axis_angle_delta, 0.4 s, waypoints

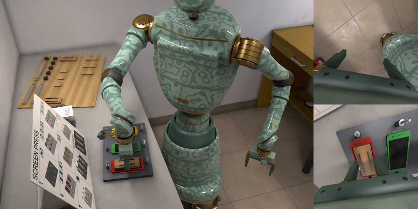R 591 -33 838, 0 0 -100, -80 -60 0, 43. L 83 406 527, 1 0 -100, 0 -100 0, 110. Base. Camera 1240 459 1744, -69 -38 -61, -48 87 0

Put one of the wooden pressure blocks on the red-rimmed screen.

right position: 0.0 0.0 0.5; gripper: 3.9
left position: 0.0 0.0 0.0
base: 0.0 0.0 0.0
